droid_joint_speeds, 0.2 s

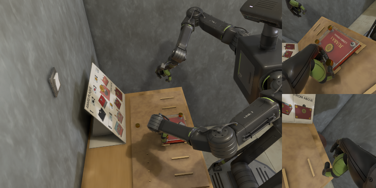R joints 113 55 -125 124 -121 88 -59, 442 -303 129, 1 0 -100, 64 -77 1, 21, tips 17 22 106, 17 72 108, 7 43 74, -10 41 65, -21 39 60. L joints 80 32 -96 78 -61 60 112, 488 73 47, -1 0 -100, 21 98 0, 10, tips 17 -30 106, 17 -65 108, 7 -43 74, -10 -40 66, -21 -39 60. Torso joints 418. Base. Camera 550 970 992, 2 -80 -59, -99 6 -11

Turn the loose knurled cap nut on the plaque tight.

[0.00, 0.00, 0.00, 0.00, 0.00, 0.00, 0.00, 0.78, 0.000, 0.000, 0.000, 0.000, 0.000, 0.000, 0.000, 0.000, 0.000, 0.000, 0.000, 0.000, 0.000, 0.000, 0.000, -0.07, -0.35, 0.14, -0.61, 0.22, 0.82, -1.15, 0.92, 0.000, -0.006, -0.008, 0.006, 0.022, -0.007, 0.000, 0.001, -0.009, 0.000, -0.005, -0.010, -0.001, 0.000, -0.011, 0.000, 0.000, 0.000, 0.00]
